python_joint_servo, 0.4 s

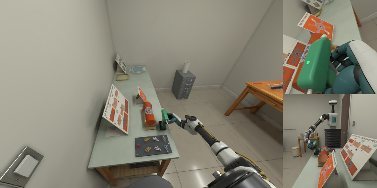R joints -4 47 80 122 -32 -2, 478 -383 122, 42 84 -34, 89 -46 -5, 52, tips 14 8 124, 21 75 125, 4 75 125, -13 72 122, -28 90 109. Torso joints 433. Base. Camera 74 -36 769, 75 -27 -61, -34 -94 0
arm.servo_j([-0.063, 0.817, 1.390, 2.124, -0.557, -0.038])
arm.gripper.move(0.052)
arm.move_thumb(0.014, 0.008, 0.124)
arm.move_index(0.021, 0.075, 0.125)
arm.move_middle(0.004, 0.075, 0.125)
arm.move_ring(-0.013, 0.072, 0.122)
arm.move_little(-0.028, 0.090, 0.109)
torso.move(0.433)
base.move(0.000, 0.000, 0.000)

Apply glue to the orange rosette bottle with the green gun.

arm.servo_j([-0.043, 0.915, 1.502, 1.939, -0.768, 0.319])
arm.gripper.move(0.036)
arm.move_thumb(0.016, 0.014, 0.124)
arm.move_index(0.021, 0.072, 0.125)
arm.move_middle(0.004, 0.073, 0.125)
arm.move_ring(-0.013, 0.071, 0.122)
arm.move_little(-0.028, 0.091, 0.109)
